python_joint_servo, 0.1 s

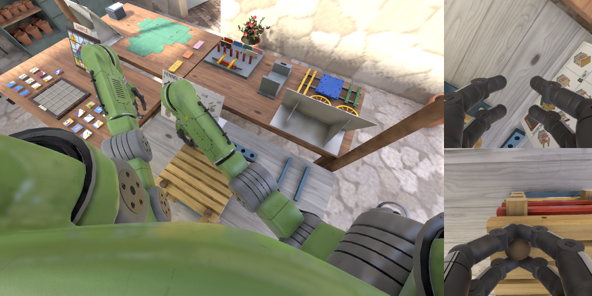R joints -52 8 68 37 121 147 -78, 381 193 325, 0 0 -100, -33 -94 0, 0, tips 19 -5 145, 18 3 145, -18 5 145, -18 -3 145. L joints 35 1 81 28 124 143 -78, 471 472 331, 0 0 -100, 98 22 0, 24, tips 19 20 147, 18 -20 147, -18 -20 146, -18 21 147. Torso joints 820. Base. Camera 94 15 906, 43 9 -90, 20 -98 0
right.servo_j([-0.916, 0.132, 1.190, 0.644, 2.105, 2.568, -1.354])
right.gripper.move(0.000)
right.move_thumb(0.019, -0.005, 0.145)
right.move_index(0.018, 0.003, 0.145)
right.move_middle(-0.018, 0.005, 0.145)
right.move_ring(-0.018, -0.003, 0.145)
left.servo_j([0.613, 0.025, 1.413, 0.490, 2.168, 2.489, -1.364])
left.gripper.move(0.024)
left.move_thumb(0.019, 0.020, 0.147)
left.move_index(0.018, -0.020, 0.147)
left.move_middle(-0.018, -0.020, 0.146)
left.move_ring(-0.018, 0.021, 0.147)
torso.move(0.820)
base.move(0.000, 0.000, 0.000)

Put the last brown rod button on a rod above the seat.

right.servo_j([-0.915, 0.138, 1.152, 0.664, 2.128, 2.540, -1.332])
right.move_thumb(0.018, -0.003, 0.144)
right.move_index(0.018, -0.003, 0.142)
right.move_middle(-0.018, 0.000, 0.143)
right.move_ring(-0.018, 0.003, 0.142)
left.gripper.move(0.025)
left.move_index(0.018, -0.021, 0.147)
left.move_middle(-0.018, -0.021, 0.147)
